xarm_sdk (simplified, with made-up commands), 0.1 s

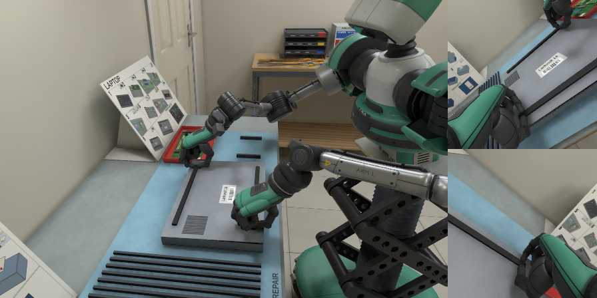R 611 -45 840, 1 0 -100, 97 -25 1, 2, tips 17 34 107, 18 56 109, 6 46 63, -10 43 56, -22 42 50. L 493 234 841, -1 0 -100, -97 25 1, 2, tips 18 -34 107, 19 -56 109, 7 -45 63, -10 -43 56, -22 -42 51. Base. Camera 606 769 1330, -9 -88 -47, -99 11 -2
right.set_servo_cartesian([611.0, -45.1, 839.9, 179.6, -0.2, 75.5])
right.set_gripper_position(17)
right.move_thumb(17.2, 33.6, 107.4)
right.move_index(18.4, 55.5, 109.4)
right.move_middle(6.5, 45.5, 62.6)
right.move_ring(-10.2, 43.3, 55.5)
right.move_little(-22.1, 41.9, 50.5)
left.set_servo_cartesian([493.5, 233.7, 840.9, 179.3, 0.0, -104.6])
left.set_gripper_position(14)
left.move_thumb(17.6, -33.5, 107.4)
left.move_index(18.6, -55.6, 108.9)
left.move_middle(6.6, -44.6, 63.1)
left.move_ring(-10.2, -42.7, 55.6)
left.move_little(-21.8, -41.8, 50.9)
base.move(0.0, 0.0, 0.0)

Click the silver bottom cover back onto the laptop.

right.set_servo_cartesian([611.2, -45.2, 845.2, 179.6, -0.2, 75.5])
right.set_gripper_position(0)
right.move_thumb(19.9, 53.6, 94.1)
right.move_index(24.0, 33.8, 92.7)
right.move_middle(6.5, 45.6, 62.6)
right.move_ring(-10.4, 43.6, 55.4)
right.move_little(-21.7, 41.9, 50.4)
left.set_servo_cartesian([493.8, 233.8, 846.5, 179.3, 0.0, -104.6])
left.set_gripper_position(0)
left.move_thumb(19.7, -53.2, 93.6)
left.move_index(23.1, -34.0, 92.9)
left.move_ring(-10.3, -43.0, 55.2)
left.move_little(-21.2, -41.2, 51.6)
base.move(0.0, -0.1, 0.0)
